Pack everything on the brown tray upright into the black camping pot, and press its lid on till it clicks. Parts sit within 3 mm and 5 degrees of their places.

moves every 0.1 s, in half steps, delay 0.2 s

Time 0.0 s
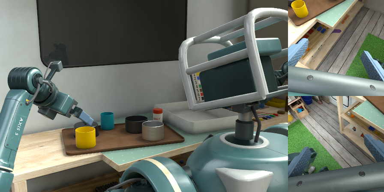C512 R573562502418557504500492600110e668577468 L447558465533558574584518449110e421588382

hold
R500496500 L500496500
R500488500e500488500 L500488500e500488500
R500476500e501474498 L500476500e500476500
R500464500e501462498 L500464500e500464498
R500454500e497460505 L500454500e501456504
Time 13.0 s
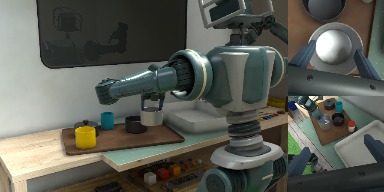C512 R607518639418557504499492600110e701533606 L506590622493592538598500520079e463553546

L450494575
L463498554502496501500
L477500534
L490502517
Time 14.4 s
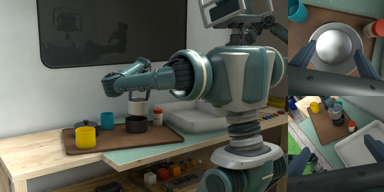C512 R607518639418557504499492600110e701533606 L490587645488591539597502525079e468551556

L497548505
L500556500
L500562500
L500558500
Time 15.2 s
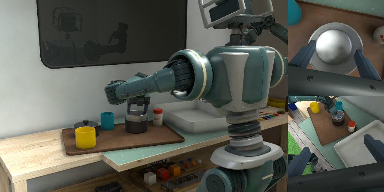C512 R607518639418557504499492600110e701533606 L489608648488591539597503525079e471560556

L500510500
hold
hold
L500502500
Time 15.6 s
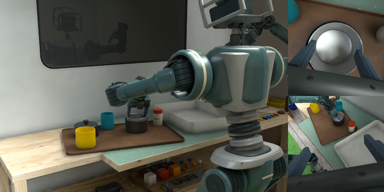C512 R607518639418557504499492600110e701533606 L489610648488591540597502525079e471561556

L500498500
L500496498
hold
L500500498500500500500
L500504498
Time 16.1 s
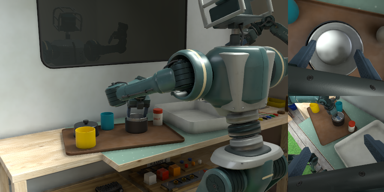C512 R607518639418557504499492600110e701533606 L489610648488591539597502525079e471561556

L500504498500500500490
hold
hold
hold
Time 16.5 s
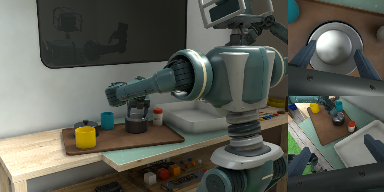C512 R607518639418557504499492600110e701533606 L489610648488591539597502525074e471561555

L500490500500498500500
L500472500500496500500
L490456492500490500500
L472446476500482500500
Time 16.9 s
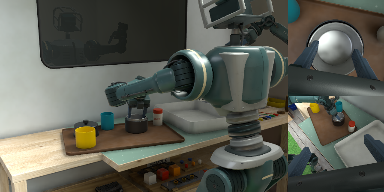C512 R607518639418557504499492600110e701533606 L489608648487591539597502526069e470560555

L450454454502478500534
L431476434502478500500
L420492422500478498500e459484421
L416496419500476498500e464486416
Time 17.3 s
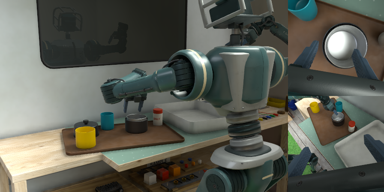C512 R607518639418557504499492600110e701533606 L480599639482591538592502539079e465557547

L416496419500476500500
L415498417500478500500
L415498417500478500500
L416496419500478500500
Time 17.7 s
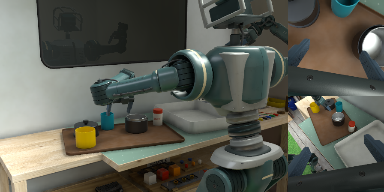C512 R607518639418557504499492600110e701533606 L462598621476591534584501554103e458554529

L418496418500478500500
L418496418500476500500
L420498420502476500500
L420498422500478500500
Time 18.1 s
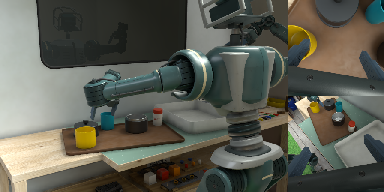C512 R607518639418557504499492600110e701533606 L444598604471591531574501567103e456551512

L434496435500484500500
L455498455500488500500
L474500475500492500500
hold
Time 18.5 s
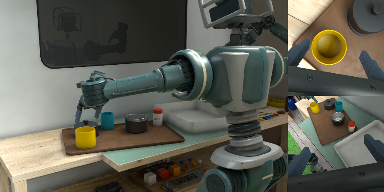C512 R607518639418557504499492600110e701533606 L431597591468591528565500576103e457548502

L498500499
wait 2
L503510503
L503524505500502500500
L503540505
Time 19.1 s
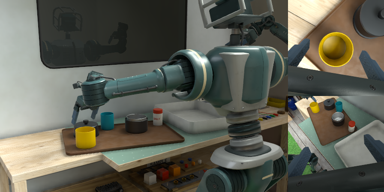C512 R607518639418557504499492600110e701533606 L429597589467591527563500577103e457548500

L501548506500502500500
L501542506
L500528502
L500512500
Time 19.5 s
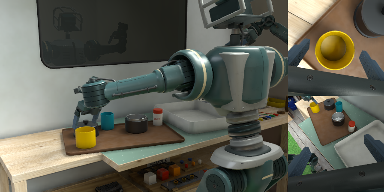C512 R607518639418557504499492600110e701533606 L429606591468591527564500577103e458551502

hold
hold
L500500500500500500477
hold
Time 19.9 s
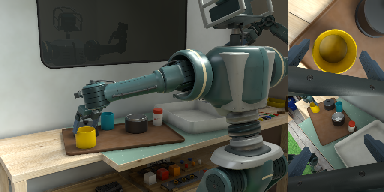C512 R607518639418557504499492600110e701533606 L430608591468591527564500577103e458551502

hold
hold
L500498500
L500488500500502500500e498488499
